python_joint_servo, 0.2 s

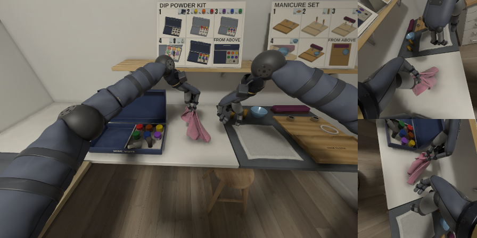R joints 100 54 -77 105 90 -89 10, 509 -235 202, -11 -27 -96, 76 60 -26, 34, tips 15 23 124, 24 71 125, 6 71 125, -10 40 66, -22 39 60. L joints 95 2 -73 50 100 -74 -17, 620 -98 192, -13 -4 -99, -39 92 1, 0, tips 12 -44 124, 16 -56 127, 6 -45 63, -10 -43 56, -22 -41 51. Torso joints 571. Base. Head -4 36. Camera 137 -6 497, 80 -6 -59, -7 -100 0
right.servo_j([1.749, 0.946, -1.337, 1.841, 1.570, -1.557, 0.175])
right.gripper.move(0.034)
right.move_thumb(0.015, 0.023, 0.124)
right.move_index(0.024, 0.071, 0.125)
right.move_middle(0.006, 0.071, 0.125)
right.move_ring(-0.010, 0.040, 0.066)
right.move_little(-0.022, 0.039, 0.060)
left.servo_j([1.650, 0.035, -1.275, 0.865, 1.751, -1.284, -0.302])
left.gripper.move(0.000)
left.move_thumb(0.012, -0.044, 0.124)
left.move_index(0.016, -0.056, 0.127)
left.move_middle(0.006, -0.045, 0.063)
left.move_ring(-0.010, -0.043, 0.056)
left.move_little(-0.022, -0.041, 0.051)
torso.move(0.571)
base.move(0.000, 0.000, 0.000)
head.move(-0.069, 0.634)

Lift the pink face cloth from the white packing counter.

right.servo_j([1.748, 0.946, -1.337, 1.842, 1.570, -1.557, 0.176])
right.move_little(-0.021, 0.039, 0.060)
left.servo_j([1.718, 0.004, -1.318, 0.816, 1.749, -1.246, -0.134])
left.move_thumb(0.022, -0.087, 0.096)
left.move_index(0.027, -0.009, 0.095)
left.move_middle(0.006, -0.044, 0.063)
left.move_ring(-0.011, -0.043, 0.056)
left.move_little(-0.021, -0.041, 0.051)
